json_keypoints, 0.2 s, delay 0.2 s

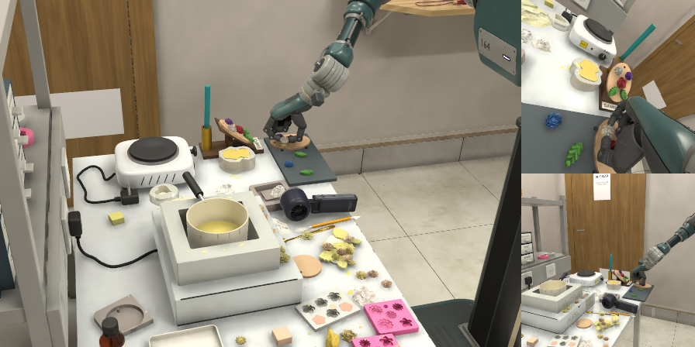R 435 -326 26, 0 0 -100, 90 -43 0, 9, tips 17 29 107, 18 63 108, 6 44 67, -10 41 59, -22 41 54. Base. Camera 896 1092 831, -23 -82 -52, -97 26 2
{"arm": {"points": [435.3, -326.1, 146.1, 421.7, -319.4, 26.2, 448.3, -332.0, 26.1], "thumb": [17.4, 29.0, 107.1], "index": [17.9, 62.9, 107.9], "middle": [6.4, 43.8, 66.8], "ring": [-10.4, 41.5, 58.8], "little": [-21.8, 40.6, 53.8]}, "base": [0.0, 0.0, 0.000]}

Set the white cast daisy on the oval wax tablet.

{"arm": {"points": [434.4, -326.2, 131.4, 425.1, -321.6, 11.4, 443.2, -330.2, 11.4], "thumb": [17.1, 31.1, 106.0], "index": [18.7, 58.4, 106.2], "middle": [6.4, 43.8, 67.3], "ring": [-10.6, 41.7, 58.5], "little": [-21.3, 40.5, 54.6]}, "base": [-0.2, -0.1, 0.000]}
